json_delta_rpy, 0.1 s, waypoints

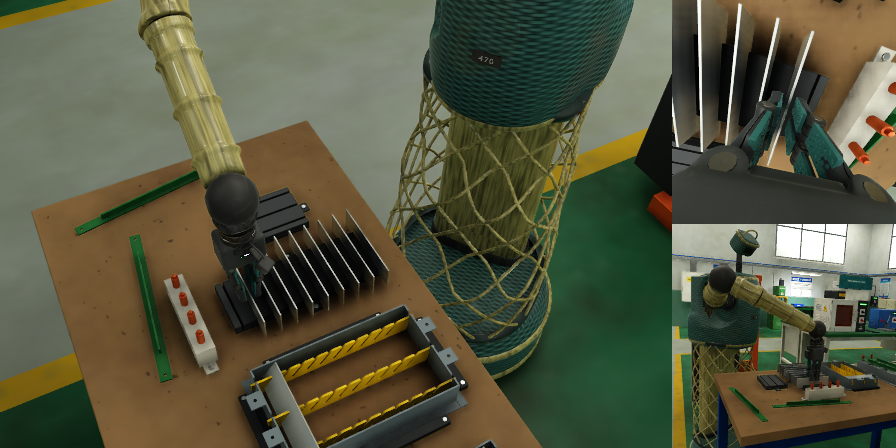R 759 -233 62, 0 0 -100, 81 -58 0, 16. Base. Camera 1397 290 1166, -58 -30 -76, -46 89 0

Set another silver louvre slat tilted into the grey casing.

{"arm": {"position": {"x": 0.1, "y": -0.1, "z": 0.2}, "grip": 0.00}, "base": {"forward": -0.1, "left": 0.0, "turn_left": 0.0}}
